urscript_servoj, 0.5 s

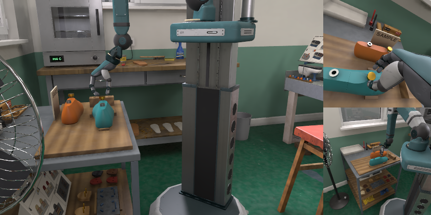R joints 49 52 128 -31 25, 362 -302 125, 16 22 -96, 35 -92 -15, 35, tips 15 22 124, 24 72 125, 6 72 125. Torso joints 832. Base. Camera 1130 513 369, -80 -53 -28, -55 84 -1
servoj([0.8521, 0.9080, 2.2347, -0.5358, 0.4449])
rq_move(162)
set_thumb([0.015, 0.022, 0.124])
set_index([0.024, 0.072, 0.125])
set_middle([0.006, 0.072, 0.125])
set_torso([0.832])
set_base([0.000, 0.000, 0.0000])

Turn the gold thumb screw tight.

servoj([0.7759, 0.9475, 2.2914, -0.8133, -0.4198])
set_index([0.024, 0.071, 0.125])
set_base([0.000, 0.000, 0.0001])
